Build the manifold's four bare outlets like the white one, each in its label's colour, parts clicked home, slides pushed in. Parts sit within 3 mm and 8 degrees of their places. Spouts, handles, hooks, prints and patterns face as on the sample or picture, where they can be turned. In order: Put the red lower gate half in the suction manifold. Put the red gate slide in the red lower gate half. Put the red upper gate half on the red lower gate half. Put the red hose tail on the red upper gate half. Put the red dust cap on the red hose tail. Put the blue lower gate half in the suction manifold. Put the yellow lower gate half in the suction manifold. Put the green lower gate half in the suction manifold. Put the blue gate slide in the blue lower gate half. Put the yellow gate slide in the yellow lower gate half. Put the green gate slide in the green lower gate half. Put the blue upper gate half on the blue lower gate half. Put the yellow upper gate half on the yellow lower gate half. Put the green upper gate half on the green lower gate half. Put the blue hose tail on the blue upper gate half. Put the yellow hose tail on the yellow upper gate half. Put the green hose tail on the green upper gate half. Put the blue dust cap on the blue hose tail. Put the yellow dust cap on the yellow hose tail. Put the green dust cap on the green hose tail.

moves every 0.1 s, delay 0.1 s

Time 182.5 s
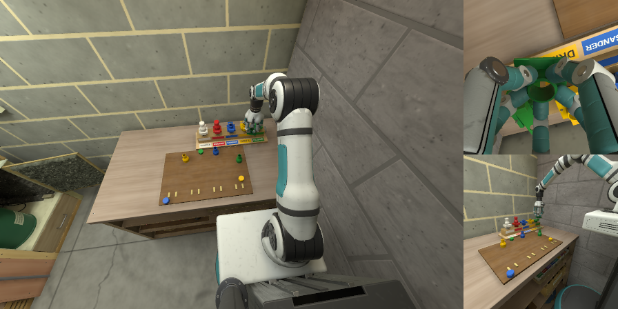C554 R532669429500600500456501590025t500481646i520495646m513517646r488517646l482495646e537559339 E493554

R523508547501483500500
R522508543500484500500m478472474l533510475
R519508538501486500500
R515508529501489500500
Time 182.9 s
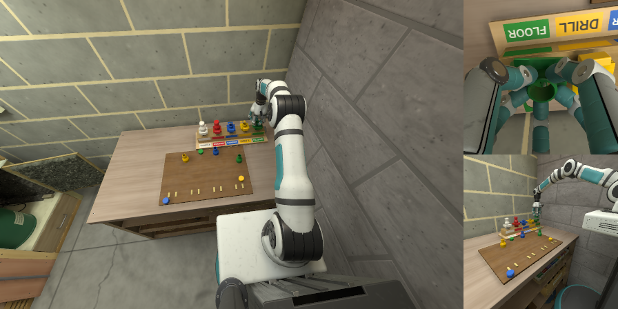C554 R542673448500600499436501577025t500481646i520495646m513517646r488517646l482494646e541580351 E493554

R509506518501493500500
R505503509501496500500
hold
R501499499501500500500
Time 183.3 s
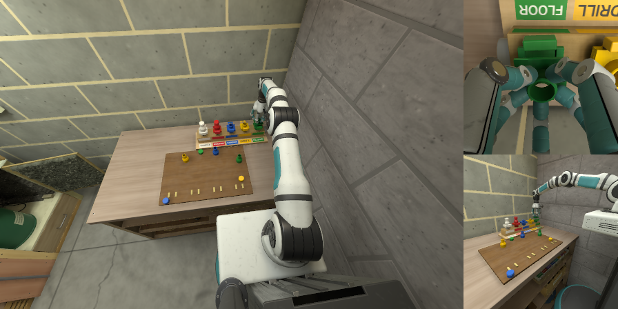C554 R544675454500600499430501571025t500481646i520495646m513517646r488517646l482494646e542590354 E493554

hold
hold
R501501499500501501500
R501503499500502501500
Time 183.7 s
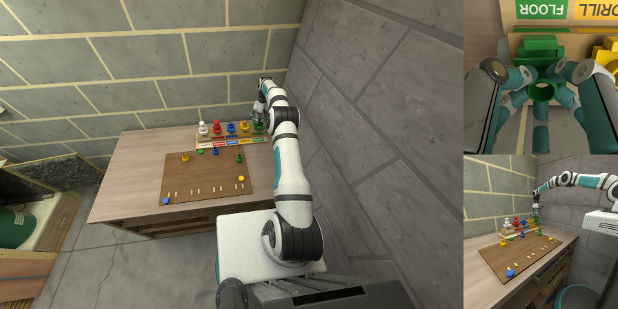C554 R544676454499600500431500572025t500481646i520495646m513517646r488517646l482494646e542590354 E493554

R501507499500502501500
R501510498
R501511498
R501508499
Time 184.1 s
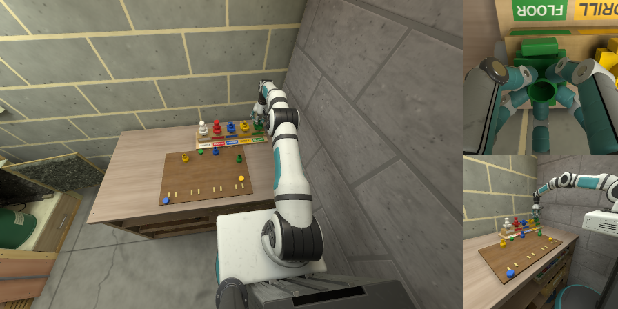C554 R545680454499600500432499573025t500481646i520495646m513517646r488517646l482494646e543592355 E493554

R501504499
hold
Rm477472474r523473475l533509476
hold
R500499499
R500504499
R501508499
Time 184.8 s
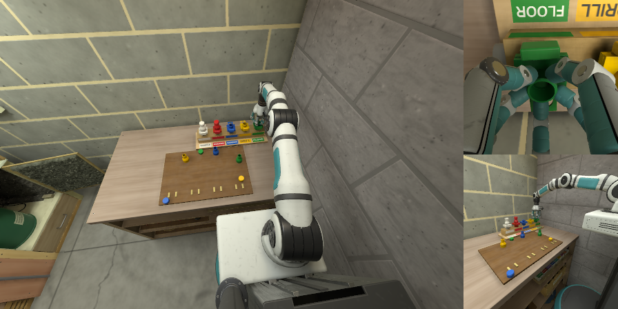C554 R545682454499600500432499573025t500481646i520495646m513517646r488517646l482494646e543593355 E493554

R501513499
R501517499
R501519499i465510473m479472475r521471474l534511474
R501521499
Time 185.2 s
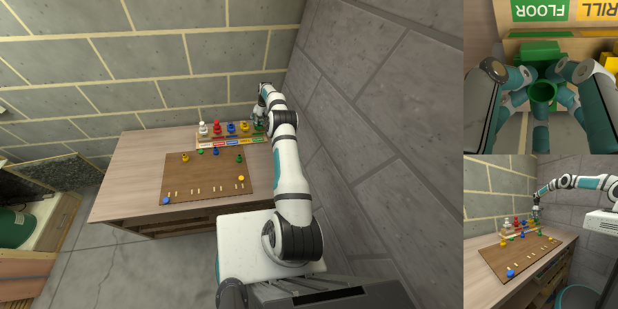C554 R545682455499600501432499573025t500481645i520494646m513517645r488517645l482494646e543595357 E493554

R501521499
R501520499
R501514499
R501507499
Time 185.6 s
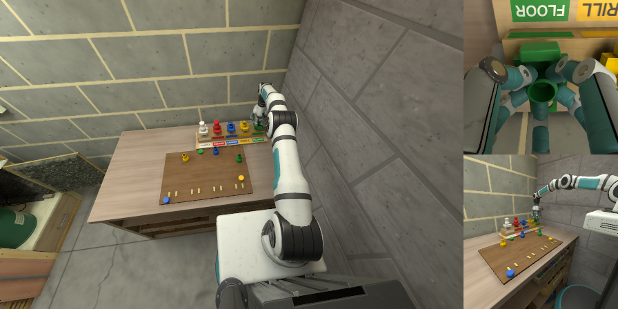C554 R545682455499600501432499573025t500481645i520494646m513517645r488516645l482494645e543595357 E493554

R501502499
R501499499
R501498499
hold
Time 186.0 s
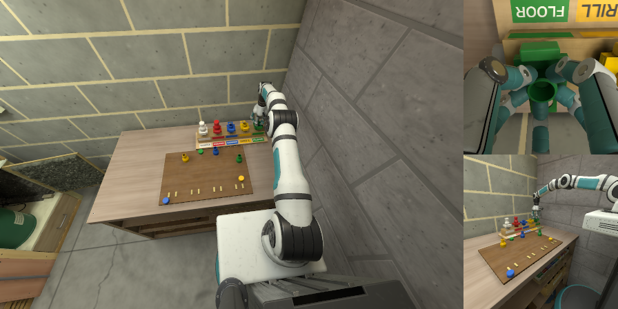C554 R545682454499600499432500573025t500481645i520494646m513517645r488516645l482494646e543594355 E493554

hold
R501498499500500500500t500513493i480506489m488485490r512484490l519506489
Rt500499500i499500500m500499500r500499500l501500500
Ri501500500m501500500r500500499l499500500
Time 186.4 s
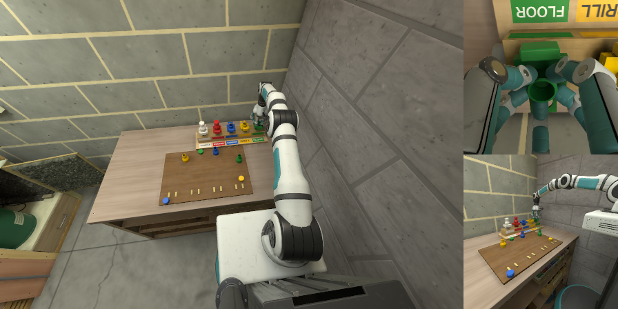C554 R545682454499600499432500573027t500480646i521494647m514518646r487517646l481494646e543593355 E493554

Rm500500499r500500499
Rt500500499m500500499r500500499l500500499
Ri500500499m500500499l500500499
Rt500499499i501500499m500501499r499501499l499500499
hold
Rt500499500i500500499
hold
R500495498i499500500r500499500
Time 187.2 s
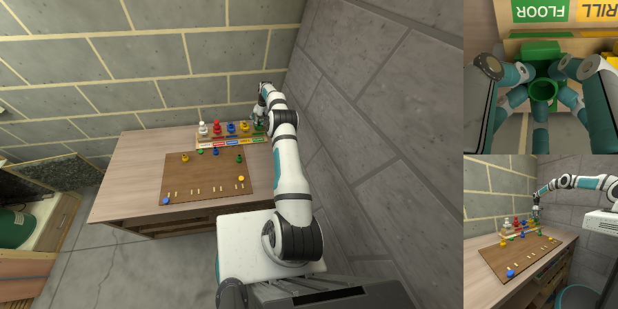C554 R545682454499600499432500573032t500477645i524494646m515520645r486519645l479493645e543593355 E493554

R500488498
R494481495
R484477489t500499501i501499501m500500501r500500501l498499501
R472478482500501500500t500498501r500501501l497499501
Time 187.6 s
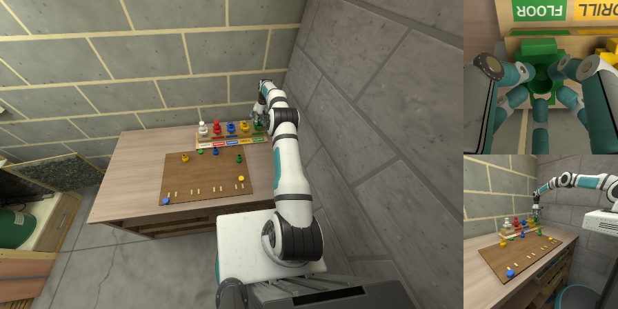C554 R542676452499600499432500573031t500477645i523494646m515520645r486519645l479493645e541586353 E493554

R461487476500502500500r499502501
R456496473500502500500m500500501
R455500472500502500500m500501501
R456502472500502500500r500501501
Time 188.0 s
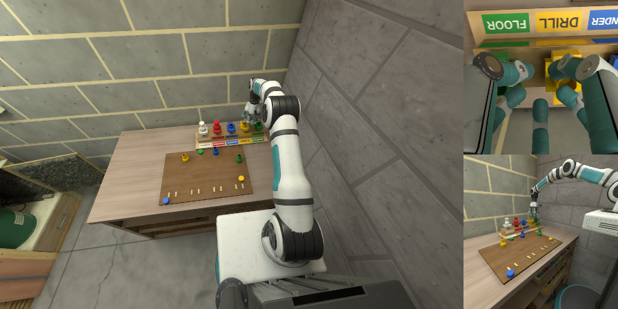C554 R525672442499600500434499575034t500475646i524493647m515520646r485520646l477492646e533571346 E493554

R456504473500502500500t500499501
R456506473500502500500
R457508473500502500500t500499500l499500500
R457509473
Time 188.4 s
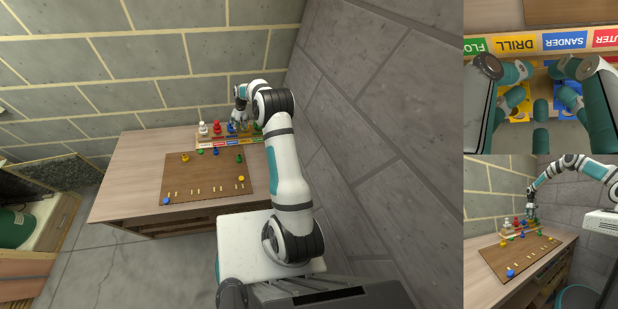C554 R505674431500600500436500577036t500474647i524493647m515521647r485521647l476492646e524565341 E493554

R457510473500502500500
R457511473
R458512474499502500500
R462513476
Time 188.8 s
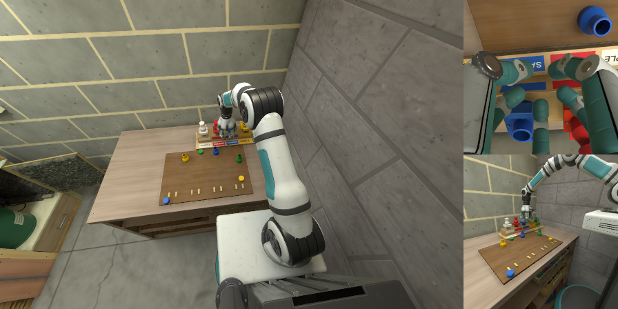C554 R486679419500600500438500579036t500474646i524493647m515521647r485521647l476492646e514563337 E493554

R467514479500501501500
R476513484500501501500
R487511490
R494507495
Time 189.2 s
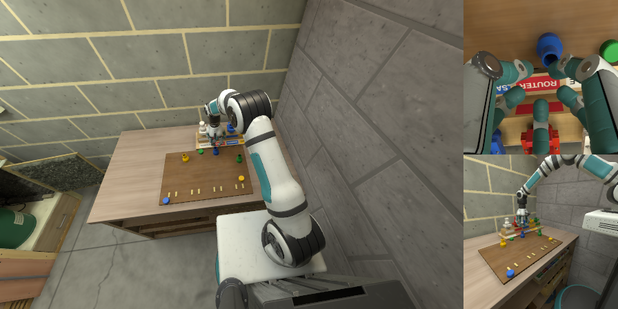C554 R473686411500600500440500580036t500474646i524493647m515521647r485521647l476492646e509565336 E493554

R499502498
hold
hold
R500510498
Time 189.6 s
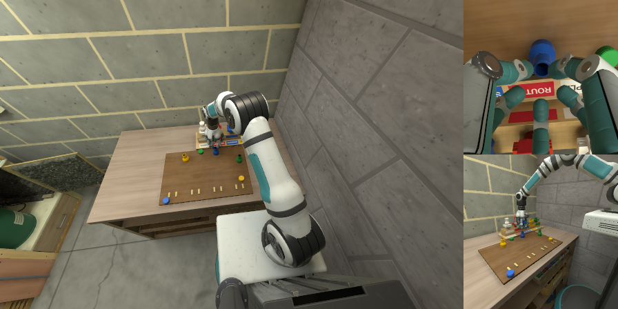C554 R472687411500600500440500580036t500474646i524493647m515521647r485521647l476492646e508565336 E493554

R499522497
R500524498
R501519499501500500500
R502516499
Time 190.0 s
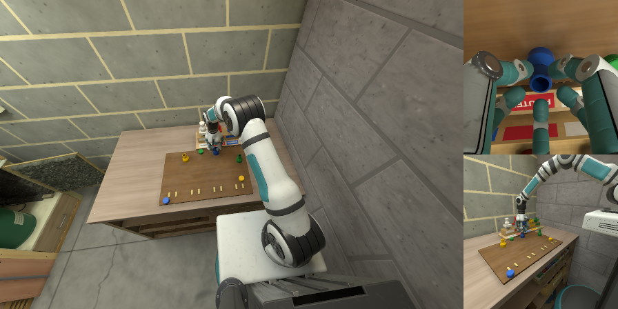C554 R471697410500600500440500580036t500474646i524493647m515521647r485521647l476492646e507570338 E493554

R501513499
R501507499
hold
hold
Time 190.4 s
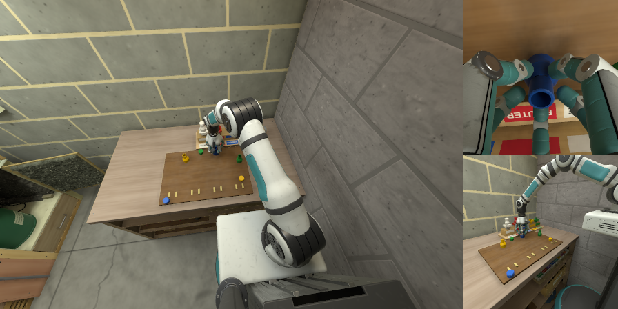C554 R471701410500600500440500580036t500474646i524493647m515521647r485521647l476492646e506573339 E493554

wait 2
Rt500503500i496501500m498497500r502497500l503501500
Rt500505500i495501500m497496500r503495500l504501500
Ri495501500m497495500r503495500
Rt500505500i495501500m496495500r503495500l504501500
Rt500505500i495502499m496495499r504495499l504501500
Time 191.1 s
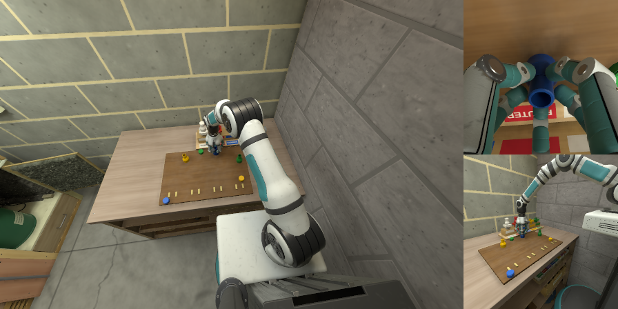C554 R471701410500600500440500580026t500479646i520494647m513517647r488517647l479493646e506572339 E493554

Rt500505500i495502499m496495499r504495499l504501500
Rt500499500i499500499m499499499r501499499l504501500
Rt500501499i498501499m499498499r502498499l501500500
Rt500510495i488504493m492489493r508489493l511504494
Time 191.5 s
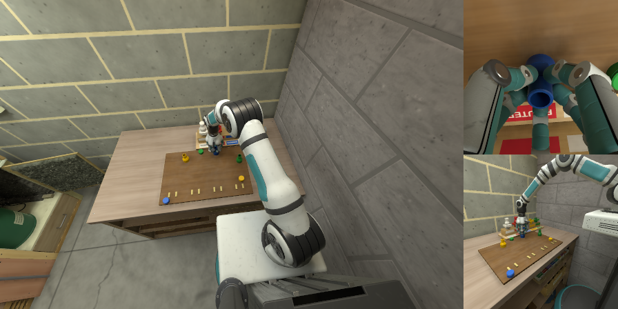C554 R471700410500600500440500580022t500481647i518494647m511515647r489515647l482494647e506572339 E493554

Rt500518491i477508486m486481486r515480486l521507487
Rt500522487i471509479m482475479r519475479l527509480
Ri472509480
R501495499l526509481
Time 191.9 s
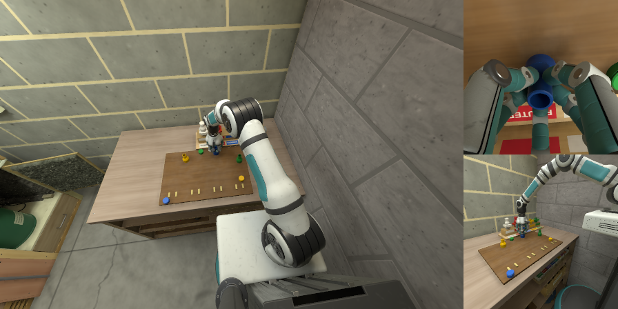C554 R471701410500600500440500580017t500483646i516495646m509513646r490513647l484494646e506573339 E493554

R501489499
R501478500
R503467501
R506459506500499500500
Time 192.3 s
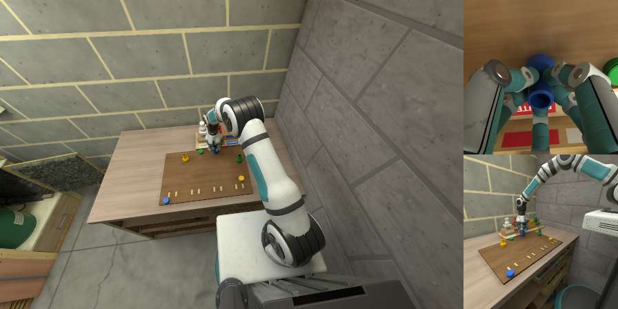C554 R471694410500600500440500580017t500483646i516495646m509513646r490513647l484494646e507567337 E493554

R510455512
R514457519500499500500
R519462525500498500500
R523469531500498500500
